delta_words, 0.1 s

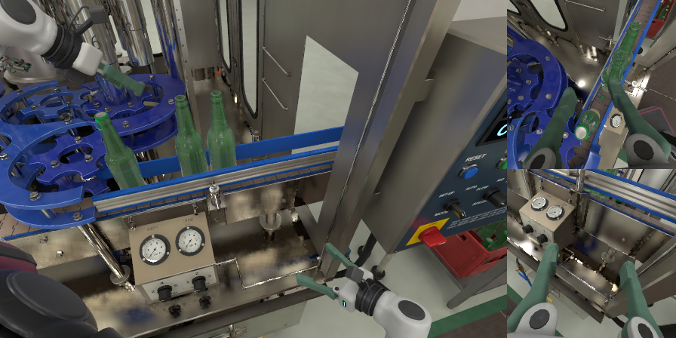R 153 610 316, -65 29 70, 74 0 68, 100. L -274 260 547, 42 75 52, 82 -6 -57, 52. Head 29 43. Camera 1591, 0 68 73, 100 0 0

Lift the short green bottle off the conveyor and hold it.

R right 0 tipaway 0 L left 30 down 5 near 10 tipaway 3 cw 9 tipright 2 E500500
